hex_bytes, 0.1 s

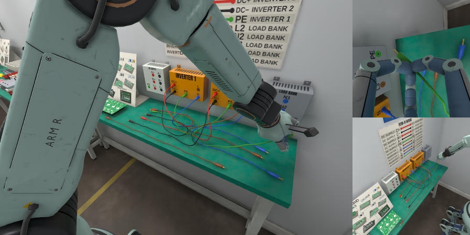R 324 388 399, 63 74 25, -73 67 -15, 0, tips 0 -6 131, 8 3 133, -8 3 133. Camera 519, -4 58 81, 100 6 0

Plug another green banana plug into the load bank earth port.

7F37C58167EF78E76BFC0800800800800800800800800800
